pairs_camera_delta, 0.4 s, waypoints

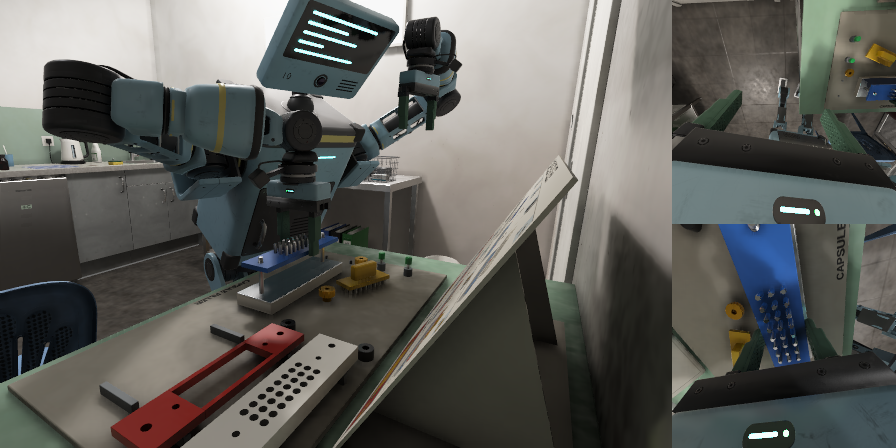R -69 41 674, -1 97 23, -86 -12 49, 56. L 205 -250 906, -2 97 23, -71 15 -69, 110. Base. Camera 282, 2 -97 -23

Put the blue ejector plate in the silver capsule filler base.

R: position x=+0 y=+31 z=+7 rotation rx=+0.2 ry=-0.3 rz=+0.1 grip=-10 | L: position x=+0 y=+0 z=+0 | base forward=+0 left=+0 turn_left=+0.0
